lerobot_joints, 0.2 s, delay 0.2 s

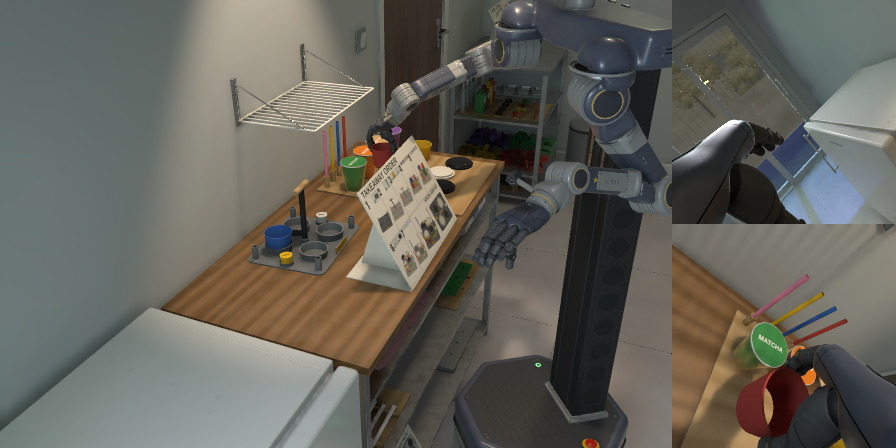R joints 89 69 -109 100 25 -76 75, 385 -500 173, -17 -13 -98, 60 -80 0, 71, tips 15 5 124, 23 90 125, 7 92 126, -10 41 56, -22 41 51. L joints -8 -32 36 135 2 -43 17, 360 388 286, 43 25 -87, -75 -43 -50, 96, tips 15 12 123, 21 -106 124, 4 -106 125, -13 -107 122, -28 -104 102. Torso joints 725. Base. Camera 828 1459 1009, -12 -87 -48, -99 16 -5
{"right_j1.pos": 89.5, "right_j2.pos": 69.0, "right_j3.pos": -109.1, "right_j4.pos": 99.6, "right_j5.pos": 25.4, "right_j6.pos": -76.4, "right_j7.pos": 75.3, "right_grip.pos": 74, "right_thumb_x.pos": 14.9, "right_thumb_y.pos": 4.9, "right_thumb_z.pos": 124.4, "right_index_x.pos": 23.5, "right_index_y.pos": 90.4, "right_index_z.pos": 125.3, "right_middle_x.pos": 6.5, "right_middle_y.pos": 91.6, "right_middle_z.pos": 125.5, "right_ring_x.pos": -10.1, "right_ring_y.pos": 41.3, "right_ring_z.pos": 56.4, "right_little_x.pos": -21.7, "right_little_y.pos": 41.3, "right_little_z.pos": 50.9, "left_j1.pos": -8.1, "left_j2.pos": -31.7, "left_j3.pos": 36.1, "left_j4.pos": 135.4, "left_j5.pos": 2.4, "left_j6.pos": -42.6, "left_j7.pos": 17.1, "left_grip.pos": 100, "left_thumb_x.pos": 15.0, "left_thumb_y.pos": 12.0, "left_thumb_z.pos": 123.1, "left_index_x.pos": 21.1, "left_index_y.pos": -105.7, "left_index_z.pos": 124.2, "left_middle_x.pos": 4.0, "left_middle_y.pos": -106.2, "left_middle_z.pos": 125.3, "left_ring_x.pos": -12.5, "left_ring_y.pos": -106.9, "left_ring_z.pos": 121.5, "left_little_x.pos": -28.1, "left_little_y.pos": -104.4, "left_little_z.pos": 102.2, "t1.pos": 725.1, "forward.pos": 0.0, "left.pos": 0.0, "turn_left.pos": 0.0}

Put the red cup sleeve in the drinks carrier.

{"right_j1.pos": 82.8, "right_j2.pos": 69.8, "right_j3.pos": -111.0, "right_j4.pos": 105.4, "right_j5.pos": 24.3, "right_j6.pos": -73.6, "right_j7.pos": 71.3, "right_grip.pos": 58, "right_thumb_x.pos": 15.8, "right_thumb_y.pos": 16.8, "right_thumb_z.pos": 124.4, "right_index_x.pos": 23.5, "right_index_y.pos": 84.1, "right_index_z.pos": 125.5, "right_middle_x.pos": 6.5, "right_middle_y.pos": 87.5, "right_middle_z.pos": 125.5, "right_ring_x.pos": -10.1, "right_ring_y.pos": 43.3, "right_ring_z.pos": 55.4, "right_little_x.pos": -21.1, "right_little_y.pos": 40.6, "right_little_z.pos": 51.2, "left_j1.pos": -8.1, "left_j2.pos": -31.6, "left_j3.pos": 36.2, "left_j4.pos": 135.5, "left_j5.pos": 2.5, "left_j6.pos": -42.7, "left_j7.pos": 17.0, "left_grip.pos": 100, "left_thumb_x.pos": 15.0, "left_thumb_y.pos": 12.0, "left_thumb_z.pos": 123.1, "left_index_x.pos": 21.1, "left_index_y.pos": -105.6, "left_index_z.pos": 124.2, "left_middle_x.pos": 4.0, "left_middle_y.pos": -106.2, "left_middle_z.pos": 125.3, "left_ring_x.pos": -12.6, "left_ring_y.pos": -106.9, "left_ring_z.pos": 121.5, "left_little_x.pos": -28.2, "left_little_y.pos": -104.4, "left_little_z.pos": 102.2, "t1.pos": 724.6, "forward.pos": 0.0, "left.pos": 0.0, "turn_left.pos": 0.0}
